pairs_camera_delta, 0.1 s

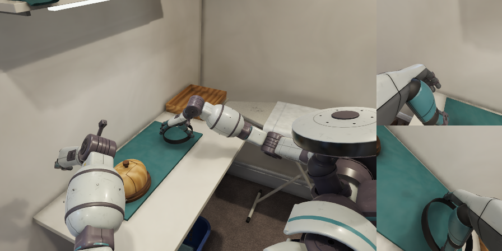R -55 62 1591, 11 76 65, -91 -19 38, 119, tips -6 -14 145, 34 161 136, 6 168 141. L -387 135 1046, -3 36 93, 100 -3 5, 70, tips 21 -13 153, 30 -103 154, 6 -103 155. Base. Camera 936, -1 -86 -52

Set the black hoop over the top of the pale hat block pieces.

R: position x=-2 y=-7 z=-9 rotation rx=+0.0 ry=+0.1 rz=-0.1 thumb thumb_x=+1 thumb_y=+24 thumb_z=+6 index index_x=-2 index_y=-11 index_z=+7 middle middle_x=-1 middle_y=-12 middle_z=+7 | L: position x=+0 y=+1 z=+0 grip=+1 thumb thumb_x=+0 thumb_y=+1 thumb_z=+0 index index_x=+0 index_y=+0 index_z=+0 middle middle_x=+0 middle_y=-1 middle_z=+0 | base forward=+0 left=+0 turn_left=+0.0
